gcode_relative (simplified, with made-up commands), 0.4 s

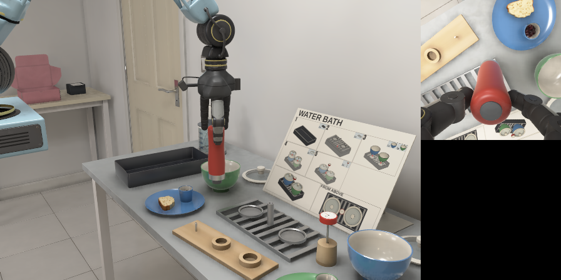R 605 -195 254, -1 0 -100, 50 87 0, 40, tips 0 -33 175, 30 100 174, 0 30 178, -30 99 174. Camera -15 -1131 571, 52 81 -29, 84 -54 -2

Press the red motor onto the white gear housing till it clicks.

G91 G1 X48.5 Y80.7 Z23.6 A0.0 B0.0 C0.0 S24.9
M100 (index) 0.0 -1.9 0.9
M100 (ring) 0.0 -2.4 1.1
